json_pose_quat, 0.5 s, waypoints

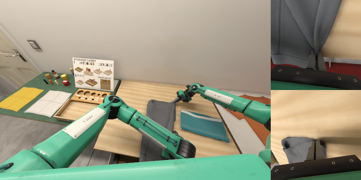R 594 -380 183, 12 49 -86, -21 -84 -50, 2. L 209 -188 178, 5 10 -99, -38 -92 -12, 4. Base. Camera 135 -9 819, 70 -4 -71, -6 -100 0
{"right": {"position": [0.594, -0.380, 0.183], "rotation": [0.259, -0.958, 0.119, -0.030], "gripper": 0.002}, "left": {"position": [0.209, -0.188, 0.178], "rotation": [0.056, -0.979, 0.196, -0.015], "gripper": 0.004}, "base": [0.000, 0.000, 0.000]}

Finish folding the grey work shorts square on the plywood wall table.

{"right": {"position": [0.594, -0.379, 0.183], "gripper": 0.003}, "left": {"position": [0.217, -0.167, 0.230], "rotation": [-0.001, -0.989, 0.151, -0.002]}}
